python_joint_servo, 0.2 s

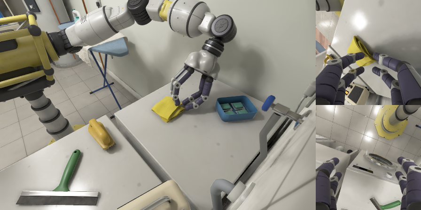R joints 111 33 -80 108 -67 104 140, 568 -163 964, 0 0 -100, -48 88 0, 202, tips 30 -117 235, 29 116 235, -29 116 235, -29 -116 235. L joints -53 129 36 51 -23 91 45, 786 665 899, 3 -58 -82, 55 69 -47, 28, tips 29 27 234, 29 -27 235, -29 -27 235, -29 27 235. Torso joints 401. Camera 1188 292 1396, -62 37 -69, 54 84 -4
right.servo_j([1.942, 0.574, -1.401, 1.878, -1.177, 1.811, 2.451])
right.gripper.move(0.202)
right.move_thumb(0.030, -0.117, 0.235)
right.move_index(0.029, 0.116, 0.235)
right.move_middle(-0.029, 0.116, 0.235)
right.move_ring(-0.029, -0.116, 0.235)
left.servo_j([-0.929, 2.256, 0.636, 0.889, -0.403, 1.596, 0.787])
left.gripper.move(0.028)
left.move_thumb(0.029, 0.027, 0.234)
left.move_index(0.029, -0.027, 0.235)
left.move_middle(-0.029, -0.027, 0.235)
left.move_ring(-0.029, 0.027, 0.235)
torso.move(0.401)

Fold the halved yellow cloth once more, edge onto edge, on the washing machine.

left.servo_j([-0.925, 2.257, 0.635, 0.908, -0.403, 1.580, 0.795])
left.move_index(0.029, -0.027, 0.234)
left.move_middle(-0.029, -0.027, 0.234)
left.move_ring(-0.029, 0.027, 0.234)
